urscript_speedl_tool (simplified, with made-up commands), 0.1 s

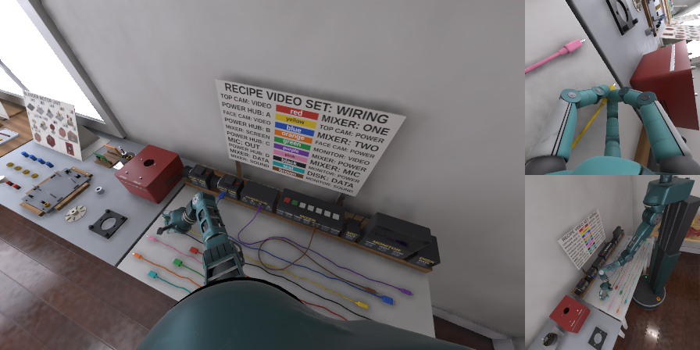R -402 753 395, -79 52 32, 9 -42 90, 2, tips 0 -13 151, 1 1 146, -11 6 151. Base. Head -18 50. Camera 794, 0 76 65, 100 0 0

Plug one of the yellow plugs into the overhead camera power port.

speedl(in_tool([0.000, 0.000, 0.000, -0.06, -0.05, 0.04]), a=5)
rq_move(255)
set_thumb([0.000, 0.000, 0.000])
set_index([0.004, 0.002, 0.010])
set_middle([0.000, -0.010, 0.000])
set_base([0.000, 0.000, 0.00])
set_head([0.00, 0.00])
